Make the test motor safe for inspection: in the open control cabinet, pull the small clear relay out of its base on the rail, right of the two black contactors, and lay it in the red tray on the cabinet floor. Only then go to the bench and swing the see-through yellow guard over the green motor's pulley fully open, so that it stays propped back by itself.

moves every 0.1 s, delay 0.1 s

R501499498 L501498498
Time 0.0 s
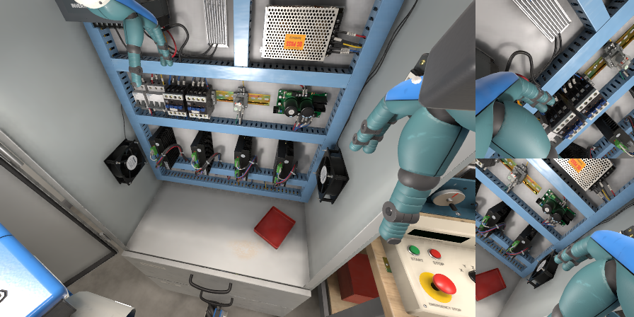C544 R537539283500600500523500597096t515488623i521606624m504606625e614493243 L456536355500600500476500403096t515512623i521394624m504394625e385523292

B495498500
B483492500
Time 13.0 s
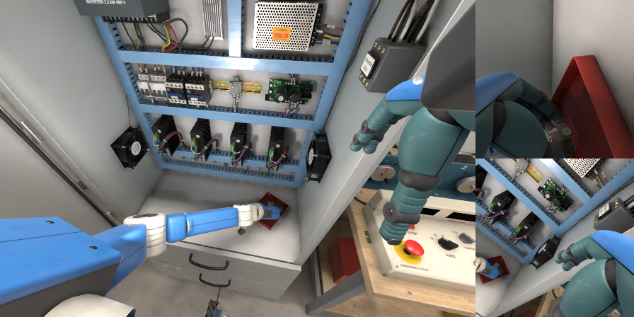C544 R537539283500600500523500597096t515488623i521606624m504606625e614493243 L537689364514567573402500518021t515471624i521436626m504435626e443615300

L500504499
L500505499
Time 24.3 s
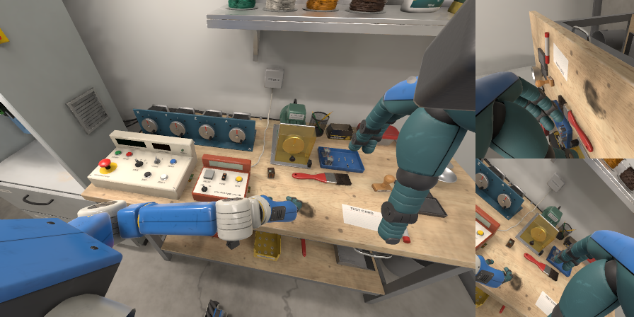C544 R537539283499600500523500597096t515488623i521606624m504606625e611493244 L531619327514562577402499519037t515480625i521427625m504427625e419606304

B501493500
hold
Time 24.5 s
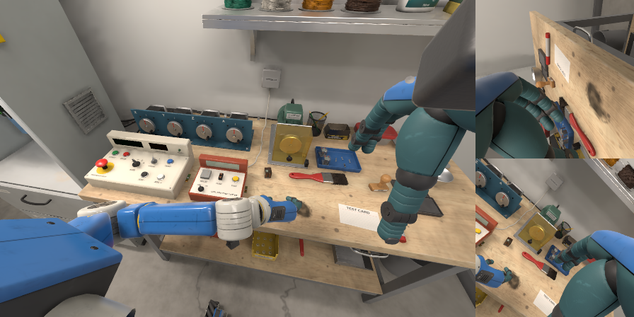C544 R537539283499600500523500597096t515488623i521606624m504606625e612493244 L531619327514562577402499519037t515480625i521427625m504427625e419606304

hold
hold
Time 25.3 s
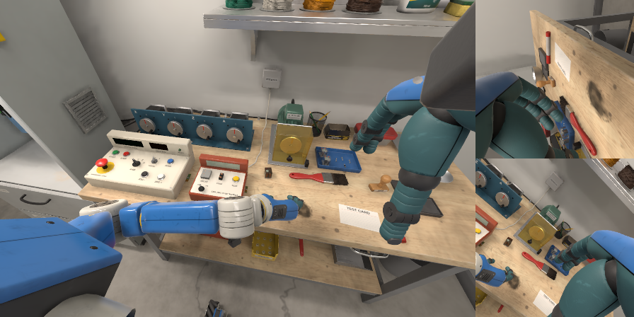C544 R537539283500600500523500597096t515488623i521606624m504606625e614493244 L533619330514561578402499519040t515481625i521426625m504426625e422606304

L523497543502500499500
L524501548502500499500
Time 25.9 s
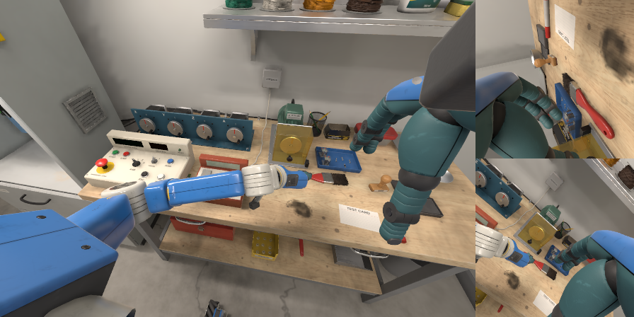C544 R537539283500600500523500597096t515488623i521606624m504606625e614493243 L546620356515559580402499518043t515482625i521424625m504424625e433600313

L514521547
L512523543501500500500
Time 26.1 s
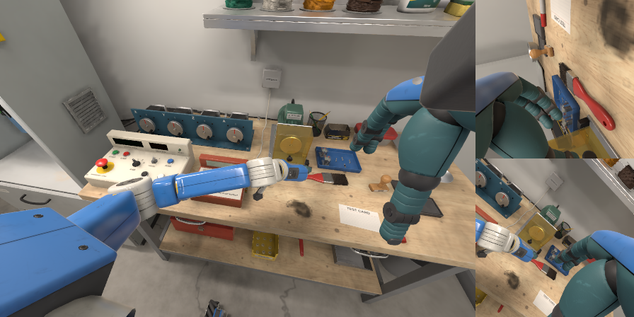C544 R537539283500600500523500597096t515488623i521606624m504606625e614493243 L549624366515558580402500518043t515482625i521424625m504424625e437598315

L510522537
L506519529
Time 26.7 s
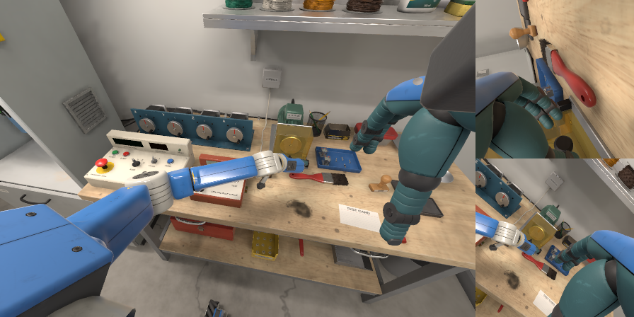C544 R537539283500600500523500597096t515488623i521606624m504606625e614493243 L553634382515557580402500518043t515482625i521424625m504424625e446596318

hold
hold
hold
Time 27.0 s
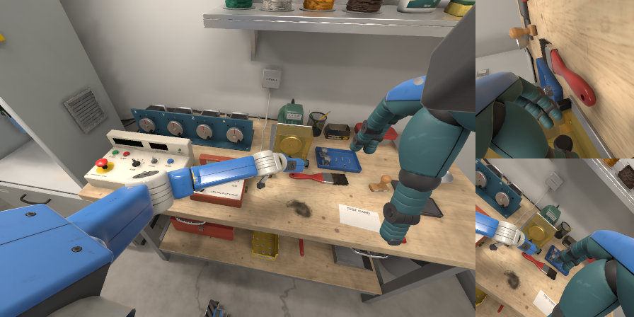C544 R537539283500600500523500597096t515488623i521606624m504606625e614493243 L553634382515557580402500518043t515482625i521424625m504424625e447595318

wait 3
Lt501495500i500503500m500502500
L499499502t501484497i500509499m501505499
L499499504t501494499i500503499m500502499
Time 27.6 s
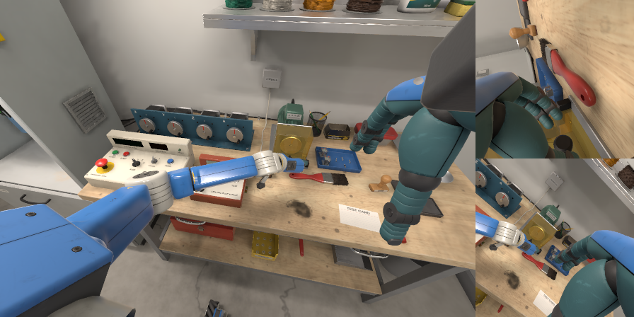C544 R537539283500600500523500597096t515488623i521606624m504606625e614493243 L553634382515557580402500518042t515481625i521424625m504425625e447595318

L500499506t501486497i500510498m500506499
L500498506500500499500t500506501i500498500m500500501
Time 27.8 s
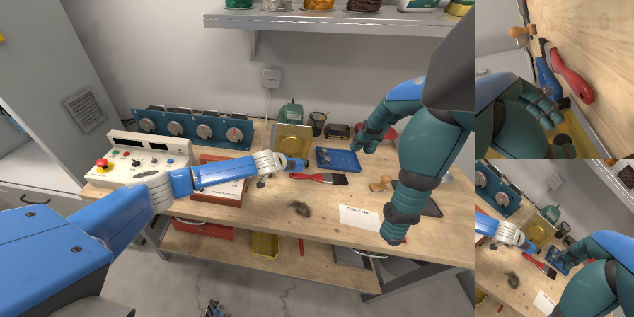C544 R537539283500600500523500597096t515488623i521606624m504606625e614493243 L553635383515557580402500518028t516472623i521430625m504428625e447595319

L500498506i500497501
L500498505t499510501
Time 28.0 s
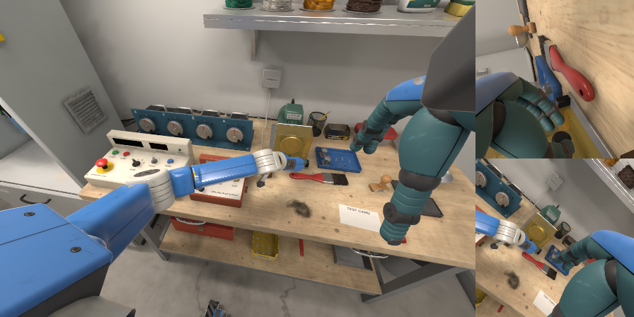C544 R537539283500600500523500597096t515488623i521606624m504606625e614493243 L553635384515557580402500518023t516469623i521433624m504430625e447594319

L501498505t499504501
L501499505
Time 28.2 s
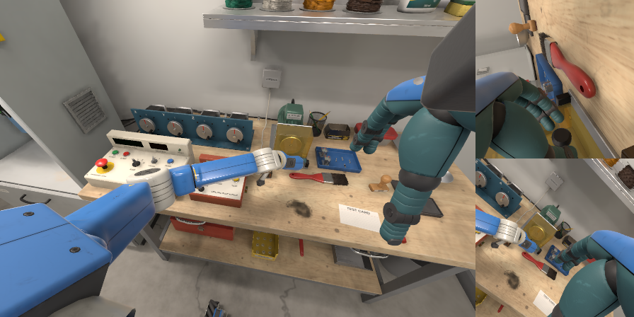C544 R537539283500600500523500597096t515488623i521606624m504606625e614493243 L553635385515557580402500518032t516476624i521429625m504428626e448594319

L501498505
L500498505
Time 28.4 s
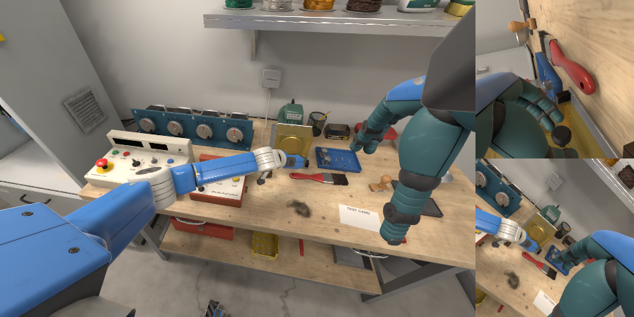C544 R537539283500600500523500597096t515488623i521606624m504606625e614493243 L554635387515557580402500518035t515478625i521428625m504428626e449593320

L498498499
L498499498
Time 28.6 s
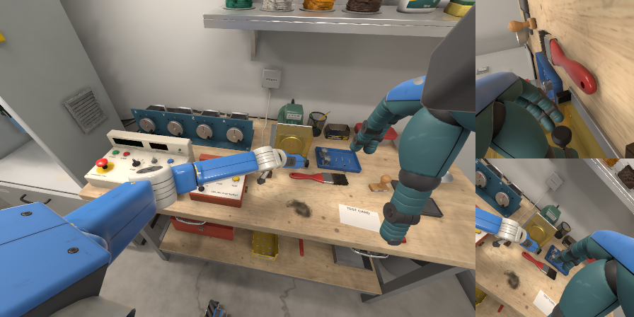C544 R537539283500600500523500597096t515488623i521606624m504606625e614493244 L554635387516558580402500519035t515478625i521428625m505429625e449593321

hold
hold
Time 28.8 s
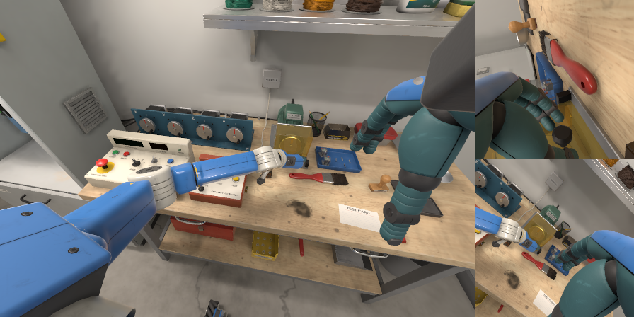C544 R537539283500600500523500597096t515488623i521606624m504606625e614493244 L554634387515557580402500518035t515478625i521428625m504428626e448593320

L499498499
hold
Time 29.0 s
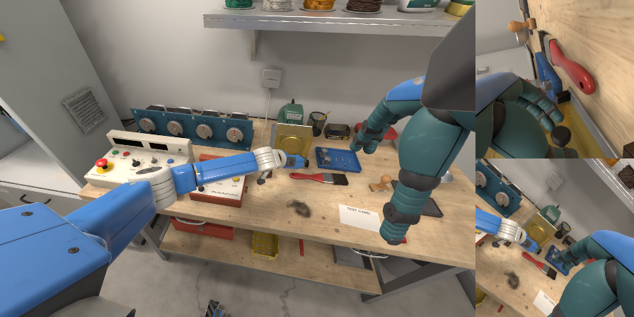C544 R537539283500600500523500597096t515488623i521606624m504606625e614493243 L554635387515557580402500518035t515478625i521428625m504428625e449593320

Lt500493500i500505500m500506500
hold
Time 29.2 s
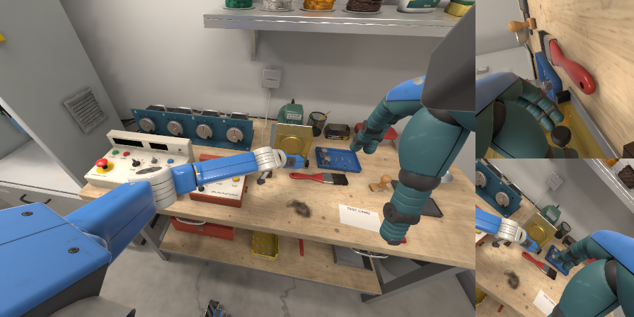C544 R537539283500600500523500597096t515488623i521606624m504606625e614493243 L554635387515557580402500518035t515478625i521428625m504428626e449593320

Lt500494500i500505500m500506500
Lt500494500i500505500m500506500
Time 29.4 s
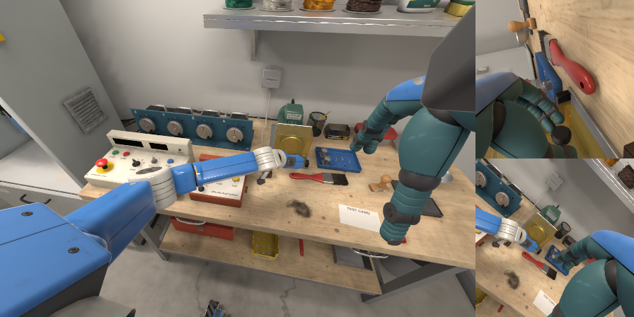C544 R537539283500600500523500597096t515488623i521606624m504606625e614493243 L554635387515557580402500518027t515474625i521432625m504432626e449593320

Lt500500499i500505500m500506500
Li500505500m500506499
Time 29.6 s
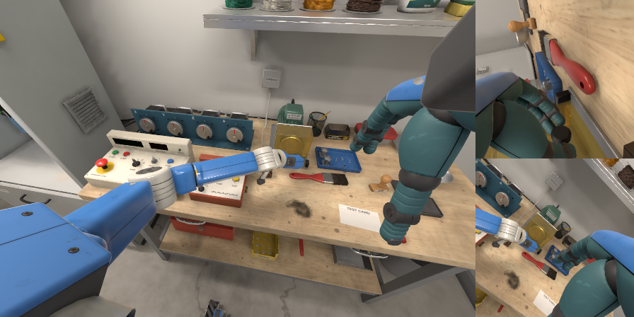C544 R537539283500600500523500597096t515488623i521606624m504606625e614493243 L554635387515557580402500518022t515472625i521434625m504435626e449593320

Li500501500m500506500
Lm500505500
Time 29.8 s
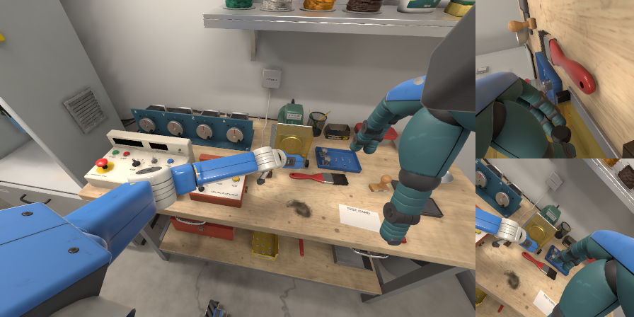C544 R537539283500600500523500597096t515488623i521606624m504606625e614493243 L554635387515557580402500518019t515472624i521437626m504439625e449593320

Lm500505500
Lm500505500
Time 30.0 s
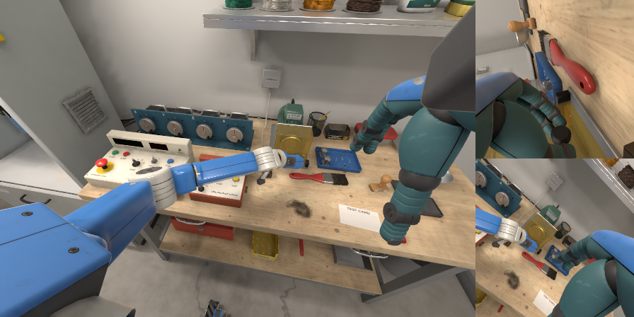C544 R537539283500600500523500597096t515488623i521606624m504606625e614493243 L554635387515557580402500518018t515473624i521437626m504443626e449593320

Lm500506500
Lt501493499i500505499m500502499
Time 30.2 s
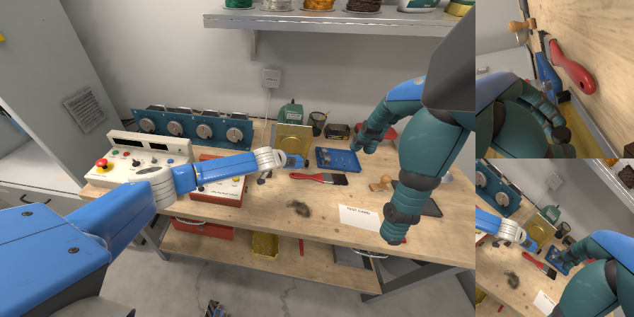C544 R537539283500600500523500597096t515488623i521606624m504606625e614493243 L554635387515557580402500518017t515473624i521437626m504445626e449593320

Lt502485497i499510497m500503497
Lt502480494i499512496m500505496
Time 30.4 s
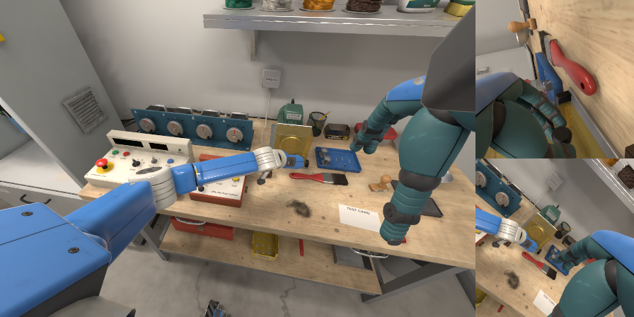C544 R537539283500600500523500597096t515488623i521606624m504606625e614493243 L554635387515557580402500518016t515473624i521438625m504446626e449593320

L498497498t501484496i499510497m500505497
L498494495t501484495i500511496m500507497
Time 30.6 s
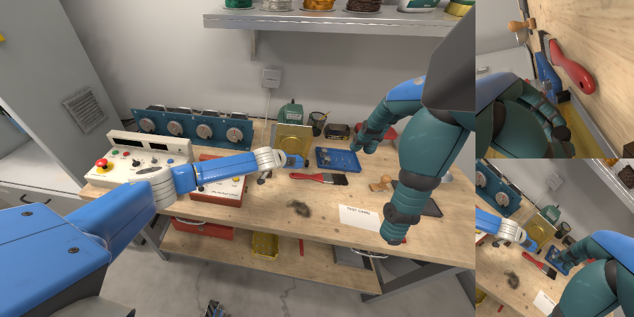C544 R537539283500600500523500597096t515488623i521606624m504606625e614493243 L554635387515557580402500518013t515470624i521438625m504446625e449593320

L498491492t502483495i500512496
L497487489500500500500t502481494i499514495
